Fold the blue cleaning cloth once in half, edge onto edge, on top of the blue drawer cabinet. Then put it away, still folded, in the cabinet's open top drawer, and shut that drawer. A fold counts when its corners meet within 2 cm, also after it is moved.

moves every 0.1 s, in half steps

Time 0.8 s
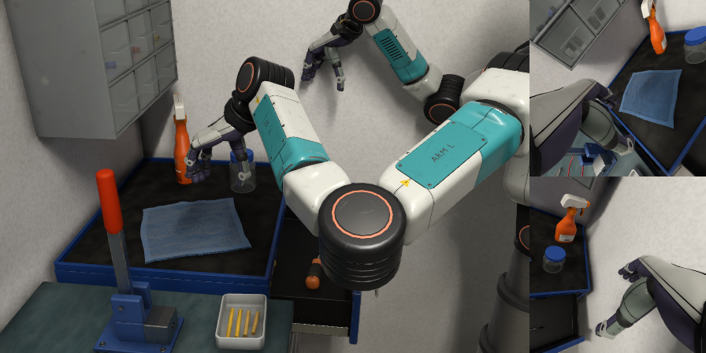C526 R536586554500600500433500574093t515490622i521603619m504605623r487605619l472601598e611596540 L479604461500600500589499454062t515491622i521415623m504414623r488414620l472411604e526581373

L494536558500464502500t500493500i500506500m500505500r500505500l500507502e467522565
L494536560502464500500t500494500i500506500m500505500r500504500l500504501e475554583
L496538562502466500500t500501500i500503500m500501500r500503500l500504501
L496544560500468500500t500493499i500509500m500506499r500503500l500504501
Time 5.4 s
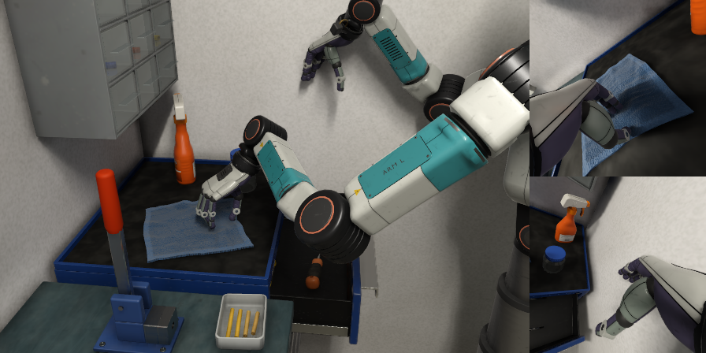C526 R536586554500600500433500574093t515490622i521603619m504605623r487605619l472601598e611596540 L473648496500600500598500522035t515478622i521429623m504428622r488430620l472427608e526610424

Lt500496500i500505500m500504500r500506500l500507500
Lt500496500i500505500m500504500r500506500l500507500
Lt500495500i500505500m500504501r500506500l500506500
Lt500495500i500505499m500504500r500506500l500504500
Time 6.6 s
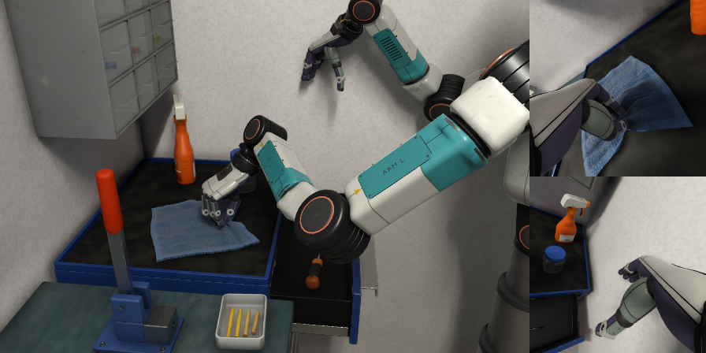C526 R536586554500600500433500574093t515490622i521603619m504605623r487605619l472601598e611596540 L473648496500600500598500522006t515464623i521443622m504443623r488452619l472446607e526610424

Lt500493499i500499500m500506499r500501500l500500501
Lt500492499i500501500m500507499l500501500
Lt500496499i500504499m500508499l500503499
Lm500503499
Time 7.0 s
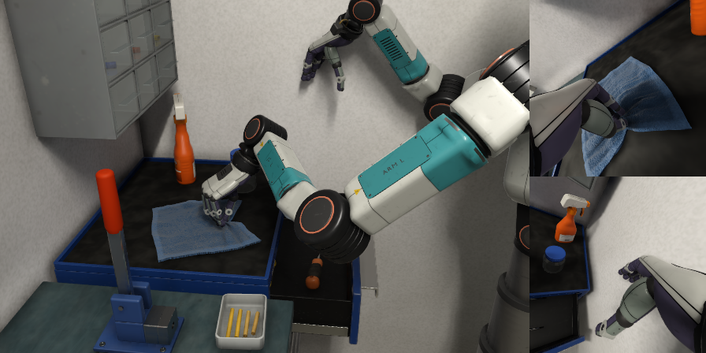C526 R536586554500600500433500574093t515490622i521603619m504605623r487605619l472601598e611596540 L473647497500600500598500522003t515463624i521444622m504446625r488452619l472448607e526610424

L505498497499504496500i500505499
L509488496499512485500i500505499
L509478494500518480500
L509472494500520478500i500505498
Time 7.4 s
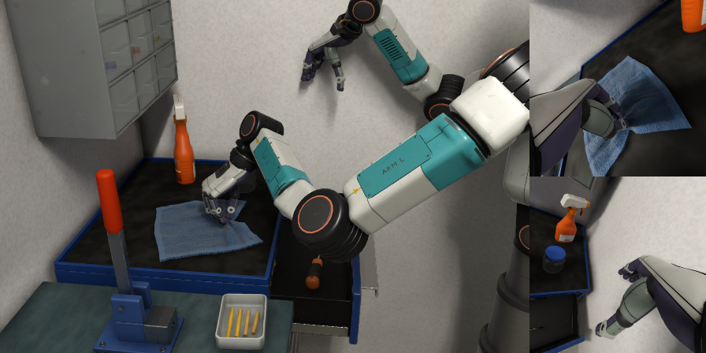C526 R536586554500600500433500574093t515490622i521603619m504605623r487605619l472601598e611596540 L475645496509600499599491514002t515464624i522447621m504447624r488452619l472450606e525608423

L510472492500520478500t500490496i499503499m500504498
L511474494500520478500t501483493i499506498m501506497
L511476494498520477500t502477491i499509497m501508497
L511476494499518475500t502477490i499510496
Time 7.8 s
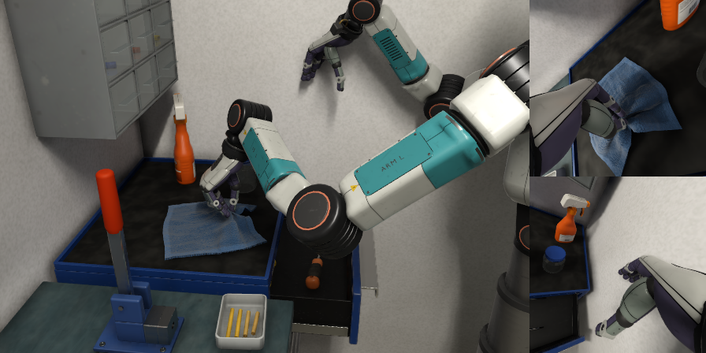C526 R536586554500600500433500574093t515490622i521603619m504605623r487605619l472601598e611596540 L478640494526597497597474499000t516462623i521447621m504447624r488452619l472450606e522605421

L511474494499520475500
L511474494501520476500
L511474494501520476500i499511496
L511476496500520478500
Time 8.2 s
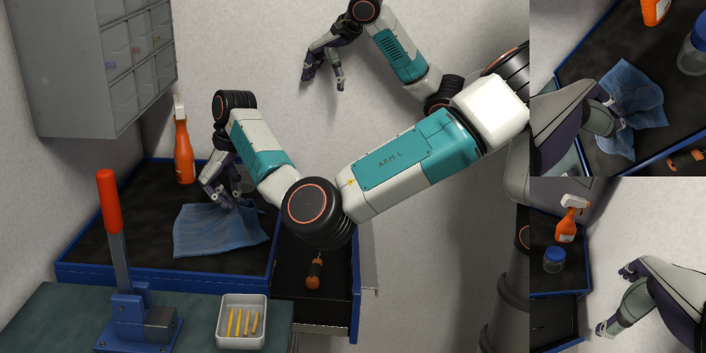C526 R536586554500600500433500574093t515490622i521603619m504605623r487605619l472601598e611596540 L481634493542590492589457485000t516461623i521446621m504448624r488452619l472450606e520602422

L509482496499514484500
L505490497500506492500
hold
L500500500
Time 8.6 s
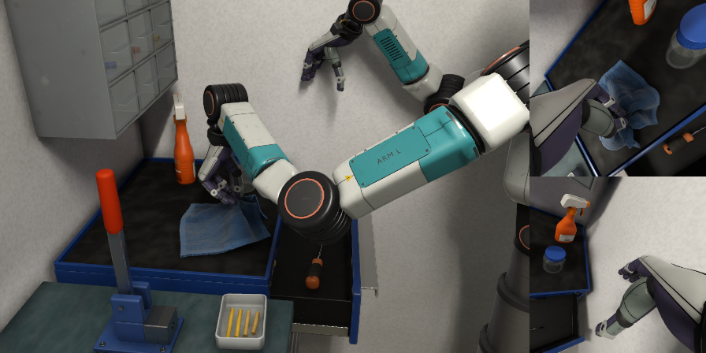C526 R536586554500600500433500574093t515490622i521603619m504605623r487605619l472601598e611596540 L483632492548587489584450480000t516461623i521447621m504448624r488452619l472450606e519600423

hold
L504494499496500497500e494490501
L509486496491502492500e485476503
L513478495488502487500e480468508
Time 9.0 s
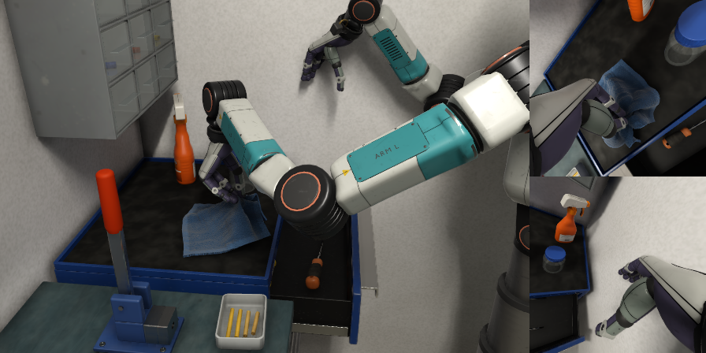C526 R536586554500600500433500574093t515490622i521603619m504605623r487605619l472601598e611596540 L484630492552584484582446481000t516461623i521447621m504448624r488452619l472450606e517598423

L515474495486502487500e481466513
L515474495486502487500e483468513
L515478495486502487500e487472514
L511484496490502490500
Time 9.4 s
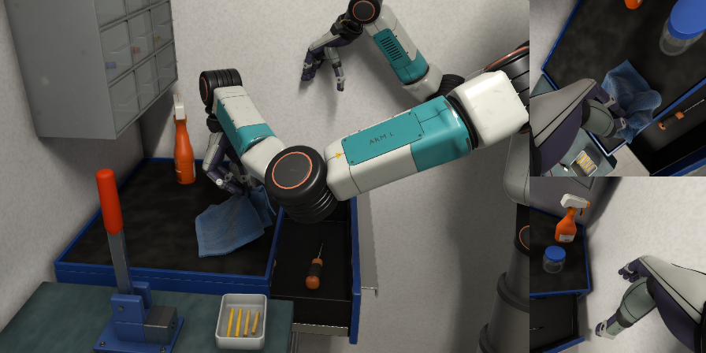C526 R536586554500600500433500574093t515490622i521603619m504605623r487605619l472601598e611596540 L487625490559577476576437486000t516461623i521447621m504448624r488452619l472450606e514591426

hold
hold
L500500498
hold
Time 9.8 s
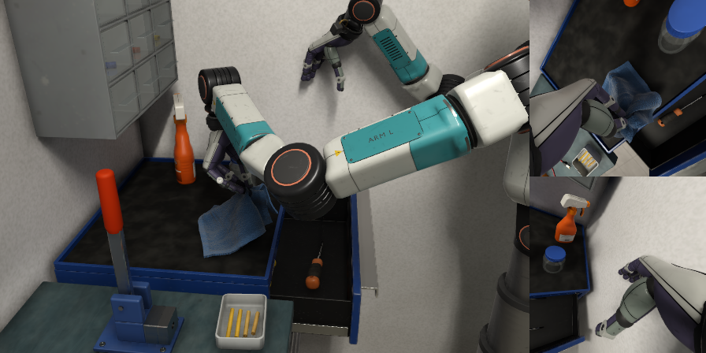C526 R536586554500600500433500574093t515490622i521603619m504605623r487605619l472601598e611596540 L488624490560576475575436486000t516461623i521447621m504449624r488452619l472450606e514590427

hold
hold
hold
hold
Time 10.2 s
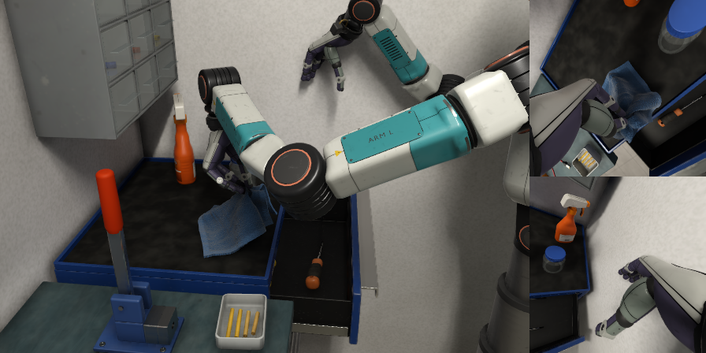C526 R536586554500600500433500574093t515490622i521603619m504605623r487605619l472601598e611596540 L488624490560576475575436486000t516461623i521447621m504449624r488452619l472450606e514590427

hold
hold
hold
hold
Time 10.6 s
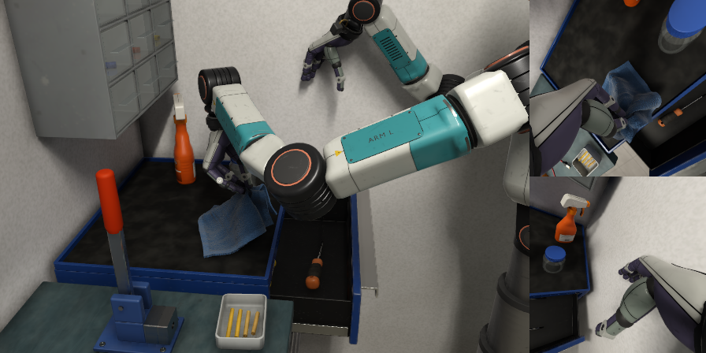C526 R536586554500600500433500574093t515490622i521603619m504605623r487605619l472601598e611596540 L488624490560576475575436486000t516461623i521447621m504449624r488452619l472450606e514590427

hold
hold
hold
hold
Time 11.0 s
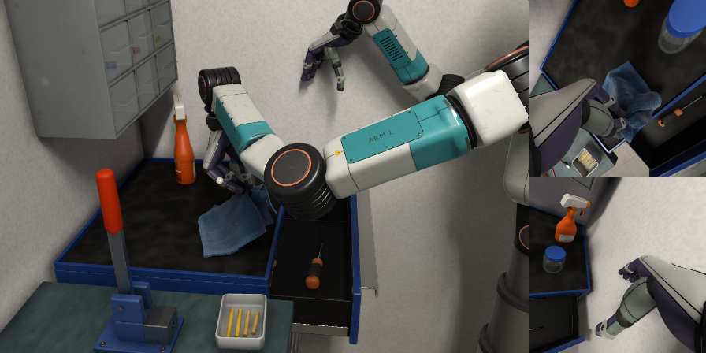C526 R536586554500600500433500574093t515490622i521603619m504605623r487605619l472601598e611596540 L488624490560576475575436486000t516461623i521447621m504449624r488452619l472450606e514590427

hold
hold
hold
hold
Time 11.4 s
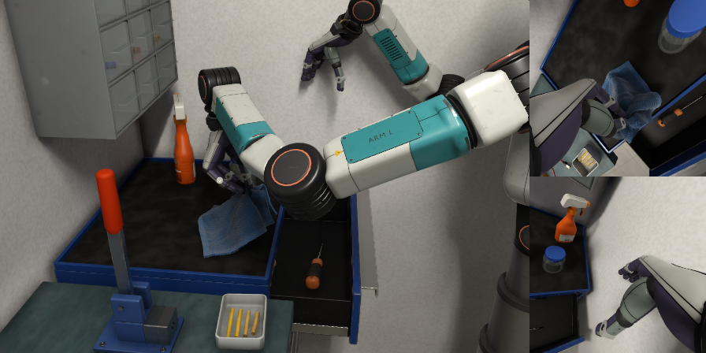C526 R536586554500600500433500574093t515490622i521603619m504605623r487605619l472601598e611596540 L488624490560576475575436486000t516461623i521447621m504449624r488452619l472450606e514590427

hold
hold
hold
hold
L518498491504502501500e497498475
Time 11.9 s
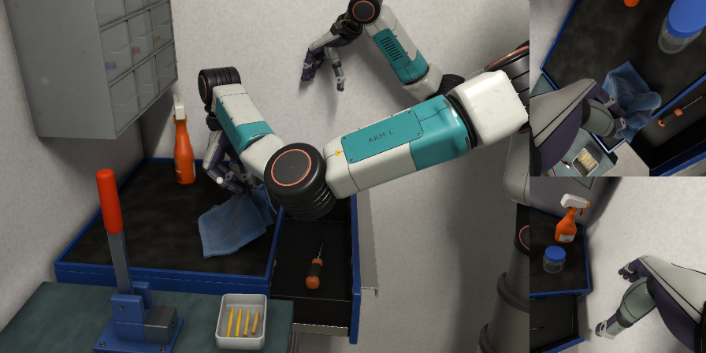C526 R536586554500600500433500574093t515490622i521603619m504605623r487605619l472601598e611596540 L488624490560576475576436486000t516461623i521447621m504449624r488452619l472450606e514590427

L536500485507506504500e495494452
L543506480507506504500e497492444
L540510482507504504500e498490447
L535520489507502504500e499490453
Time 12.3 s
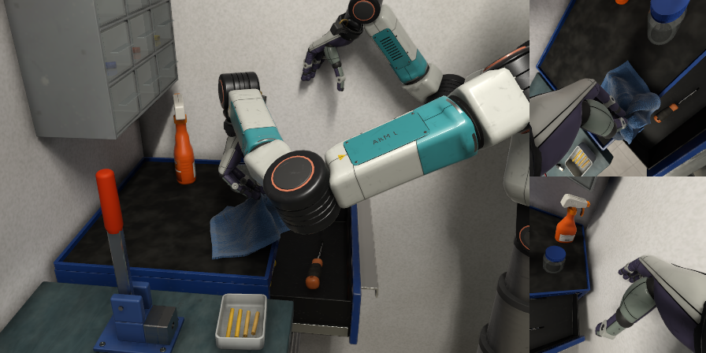C526 R536586554500600500433500574093t515490622i521603619m504605623r487605619l472601598e611596540 L496626487556580477577440479000t516461623i521447621m504449624r488452619l472450606e513589416

R500500500 L526526491507500505500e500490459
L522532490507498507500e503498464
L522534492507496507500
L522538492507496507500
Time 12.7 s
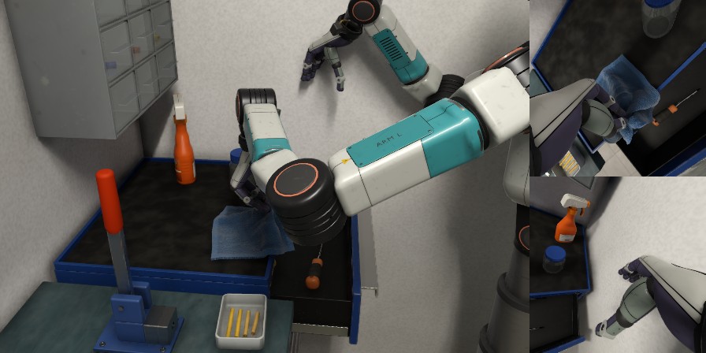C526 R536587554500600500433500574093t515490622i521603619m504605623r487605619l472601598e611597540 L501634485552583482580445478000t516461623i521447621m504449624r488452619l472450606e514588408

L520536494507498507500
L518532493507498507500
L517526495505498505500
L511514496504498503500
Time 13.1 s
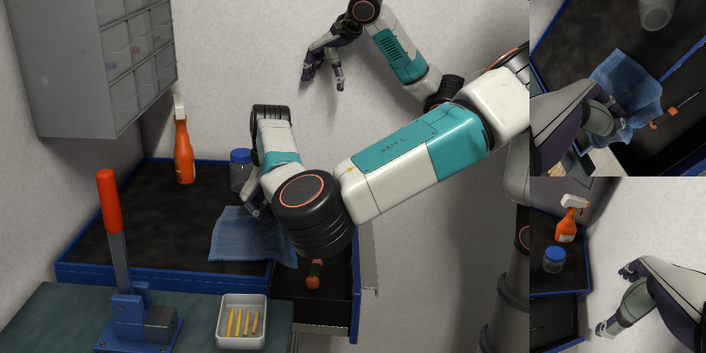C526 R536586554500600500433500574093t515490622i521603619m504605623r487605619l472601598e611596540 L505641484549586486583450477000t516461623i521447621m504449624r488452619l472450606e516591403

hold
hold
hold
hold
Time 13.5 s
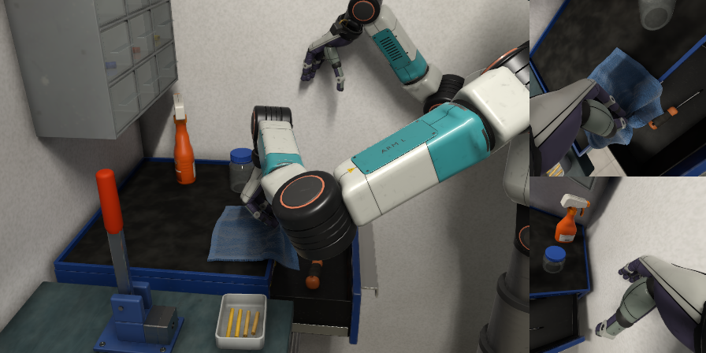C526 R536586554500600500433500574093t515490622i521603619m504605623r487605619l472601598e611597540 L505641484548587487583450477000t516461623i521447621m504449624r488452619l472450606e516591402

hold
hold
hold
hold
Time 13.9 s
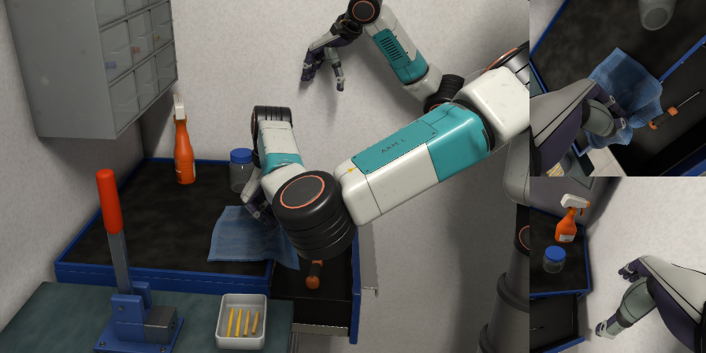C526 R536586554500600500433500574093t515490622i521603619m504605623r487605619l472601598e611597540 L505641484548587487583450477000t516461623i521447621m504449624r488452619l472450606e516591402

hold
hold
hold
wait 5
L500500500l501501500
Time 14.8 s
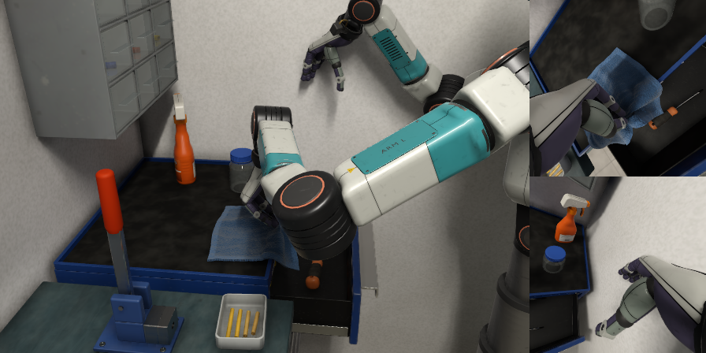C526 R536586554500600500433500574093t515490622i521603619m504605623r487605619l472601598e611597540 L505641484548587487583450477000t516461623i521447621m504449624r488452619l472450606e516591402

L494506501500498500500t501483493i500506498m500503498r499496501l500498501
L490512500500494500500t500501498i500492502m500489500r499484502l497485503
L488514500500492500500t499520499i500480502m500473501r499473501l498472501
L490512500500494502500t499526500i499475502m500473499r500476500l501471499
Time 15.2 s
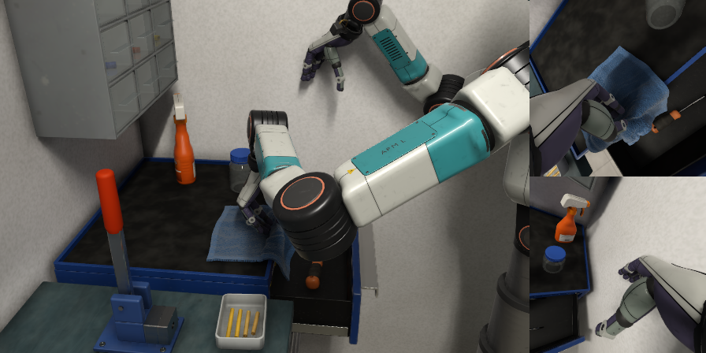C526 R536586554500600500433500574093t515490622i521603619m504605623r487605619l472601598e611597540 L503643484549587489584450481023t515470622i521434623m504431625r486432621l470430608e516592403

L494506501t499523500i500480500r501486499
L500502502500498500500t500511499m500493498r501491499
L500500500i500496500r501494499
Lt500501500
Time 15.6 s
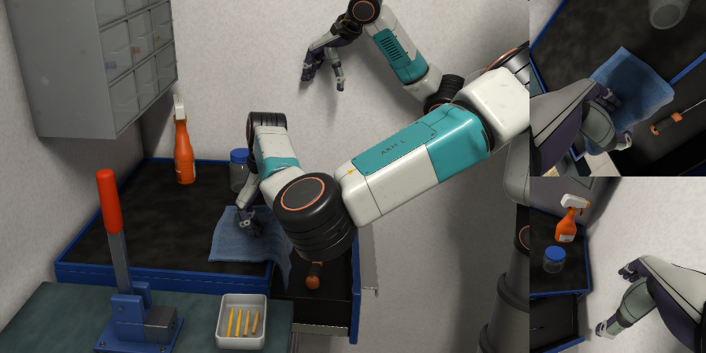C526 R536586554500600500433500574093t515490622i521603619m504605623r487605619l472601598e611597540 L502644484549587489585450482052t515486622i521419623m504420623r487420620l473418606e517592403

hold
hold
hold
hold
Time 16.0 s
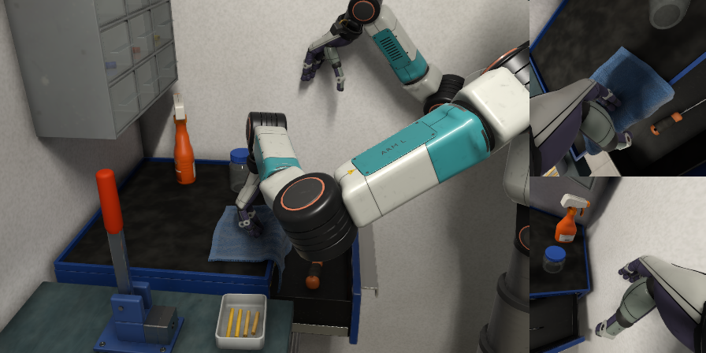C526 R536586554500600500433500574093t515490622i521603619m504605623r487605619l472601598e611597540 L502644484549587489585450482052t515486622i521419623m504419623r488419620l473417606e517592403

hold
Lm500499501
hold
Li500499500
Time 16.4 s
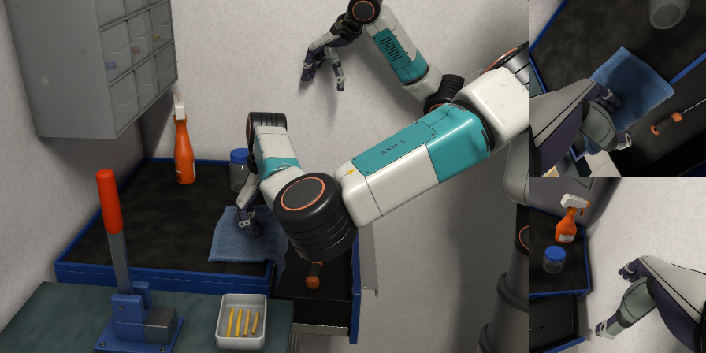C526 R536586554500600500433500574093t515490622i521603619m504605623r487605619l472601598e611597540 L502644484549587489585450482052t515486622i521419623m504419623r488419620l473417606e517592403

hold
Lm501498500
hold
hold
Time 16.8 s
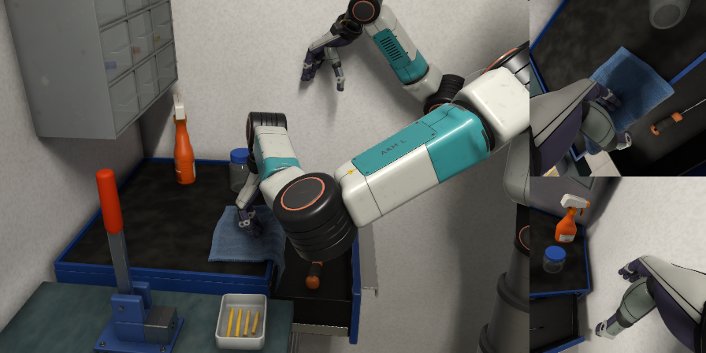C526 R536586554500600500433500574093t515490622i521603619m504605623r487605619l472601598e611597540 L502644484549587489585450482052t515486622i521419623m505419623r488419620l473417606e517592403

hold
hold
Lm500499499
Lm499499499
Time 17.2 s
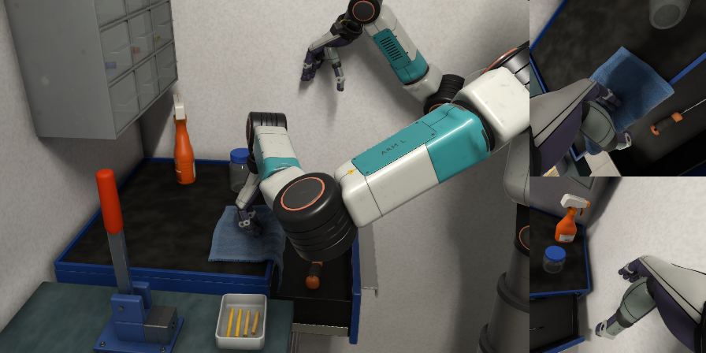C526 R536586554500600500433500574093t515490622i521603619m504605623r487605619l472601598e611597540 L502644484549587489585450482052t515486622i521419623m505419623r488419620l473417606e517592403

hold
hold
hold
Lm500499501
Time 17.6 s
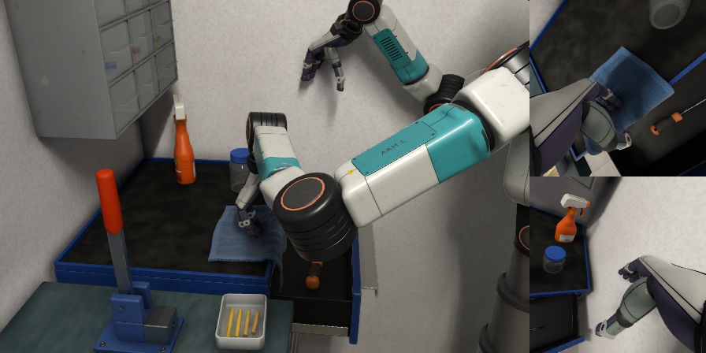C526 R536586554500600500433500574093t515490622i521603619m504605623r487605619l472601598e611597540 L502644484549587489585450482053t515486622i521419623m504418622r488419620l473417606e517592403

Li500499500
hold
hold
hold
